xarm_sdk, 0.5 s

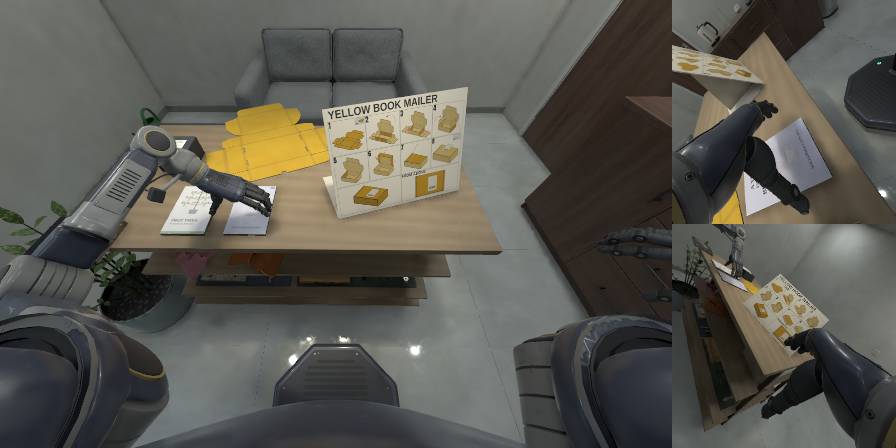R 268 -531 173, 30 30 -91, 64 64 42, 96, tips 15 -12 123, 21 106 124, 4 106 125, -13 107 122, -28 104 102. L 489 265 59, 0 0 -100, 1 100 0, 96, tips 15 29 113, 21 -123 113, 4 -123 114, -12 -124 111, -29 -120 90. Base. Head 0 54. Camera 105 -1 552, 58 0 -81, 0 -100 0
right.set_servo_cartesian([268.2, -531.0, 173.0, 154.9, 0.1, 134.6])
right.set_gripper_position(850)
right.move_thumb(14.9, -12.0, 123.1)
right.move_index(21.1, 105.7, 124.2)
right.move_middle(4.0, 106.3, 125.3)
right.move_ring(-12.5, 106.7, 121.6)
right.move_little(-28.1, 104.4, 102.2)
left.set_servo_cartesian([489.3, 264.5, 59.1, 180.0, 0.0, 179.6])
left.set_gripper_position(850)
left.move_thumb(15.1, 29.5, 112.9)
left.move_index(20.9, -122.8, 113.3)
left.move_middle(3.9, -123.5, 114.3)
left.move_ring(-12.4, -124.1, 110.8)
left.move_little(-29.4, -119.8, 89.6)
base.move(0.0, 0.0, 0.0)
head.move(0.0, 54.5)

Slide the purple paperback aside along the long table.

right.set_servo_cartesian([268.4, -530.7, 173.2, 155.0, 0.1, 134.6])
left.set_servo_cartesian([489.5, 263.6, 6.6, 180.0, -0.1, 179.1])
left.move_thumb(14.6, 29.6, 112.7)
left.move_index(20.9, -123.0, 113.2)
left.move_middle(3.8, -123.7, 114.2)
left.move_ring(-12.5, -124.1, 110.9)
left.move_little(-29.4, -120.0, 89.9)
base.move(0.1, -0.1, 0.0)
